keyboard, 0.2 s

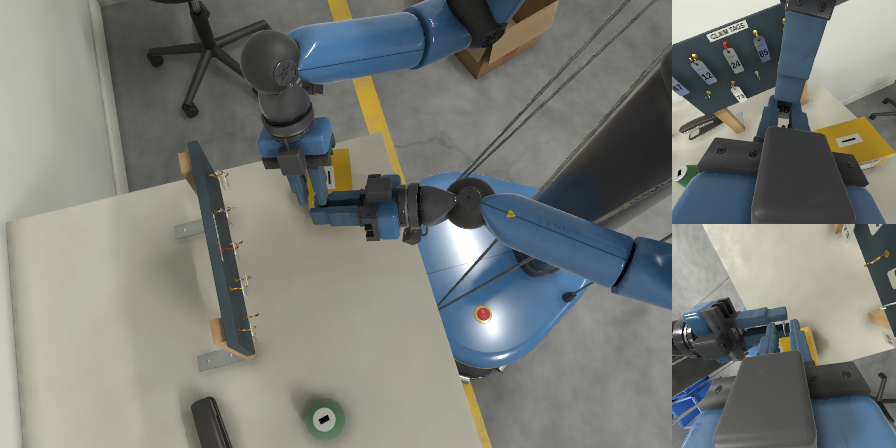R -43 773 302, 19 89 -42, -97 23 4, 20. L -31 802 287, -97 23 4, 14 40 91, 19. Base. Camera 999, -1 95 31, 100 1 0

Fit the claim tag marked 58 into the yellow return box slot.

R> f2 s1 L> x5
